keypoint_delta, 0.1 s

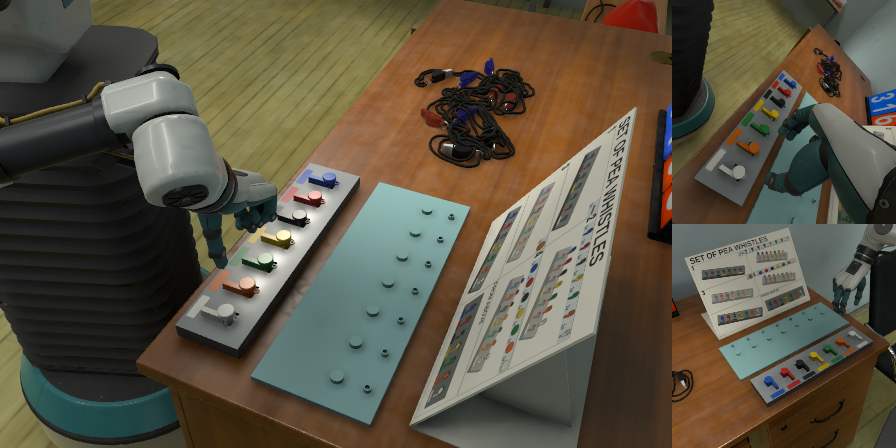R -129 545 587, 0 100 0, 33 0 94, 55, tips 15 11 125, 23 81 126, 7 81 126, -10 40 66, -22 39 59. Camera 701, 0 66 75, 100 0 0

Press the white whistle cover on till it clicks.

done
